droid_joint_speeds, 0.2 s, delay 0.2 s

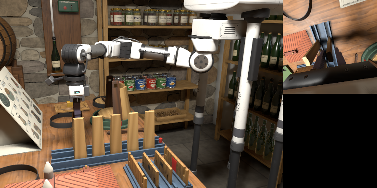R joints 33 96 -88 86 -84 92 55, 805 99 159, 0 0 -100, -4 -100 0, 32. Torso joints 664. Base. Camera 893 978 502, -34 -90 -29, -94 35 2

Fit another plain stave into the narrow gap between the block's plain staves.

[0.00, 0.00, 0.00, 0.00, 0.00, 0.00, 0.00, 1.00, 0.000, 0.000, 0.000, 0.00]
